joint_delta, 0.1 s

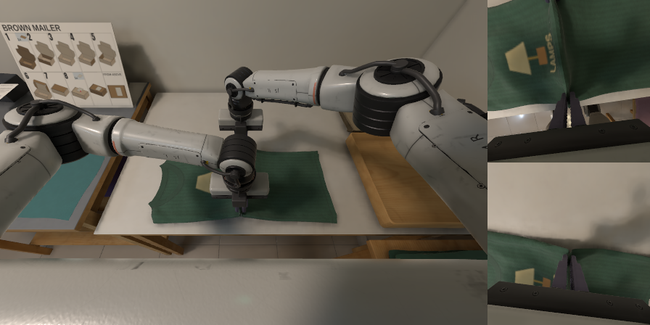R joints 86 -3 -112 51 -79 71 53, 544 9 848, 0 0 -100, 0 -100 0, 8. L joints 75 16 -99 111 -108 83 97, 326 10 848, 0 0 -100, 0 -100 0, 8. Torso joints 404. Base. Head 0 56. Camera 141 0 1361, 56 0 -83, 0 -100 0

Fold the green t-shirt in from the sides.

R509503504508503507503499 L508501508506511508502499 B500500500 E500499
